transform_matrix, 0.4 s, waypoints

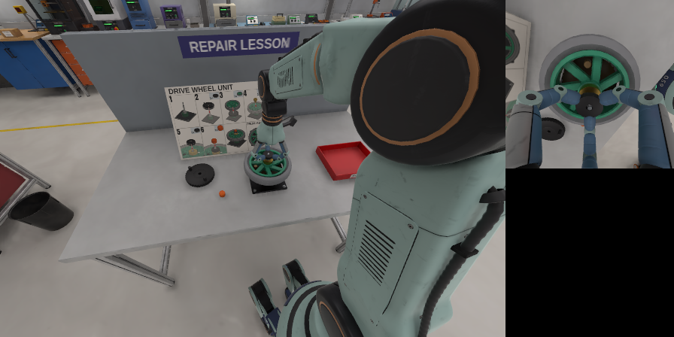R 413 -73 125, 0 0 -100, -91 42 0, 30, tips 0 -23 131, 19 12 130, -20 11 131. Base. Camera 51 174 556, 59 -30 -75, -45 -89 0
matrix: -0.417 -0.909 -0.002 0.413 -0.909 0.417 0.001 -0.073 0.000 0.002 -1.000 0.125; gripper: 0.030; thumb: 0.000 -0.023 0.131; index: 0.019 0.012 0.130; middle: -0.020 0.011 0.131
base: 0.000 0.000 0.000

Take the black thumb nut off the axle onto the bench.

matrix: -0.442 -0.897 0.000 0.414 -0.897 0.442 0.000 -0.079 0.000 0.000 -1.000 0.149; gripper: 0.015; thumb: 0.000 -0.010 0.123; index: 0.002 0.003 0.119; middle: -0.002 0.001 0.118
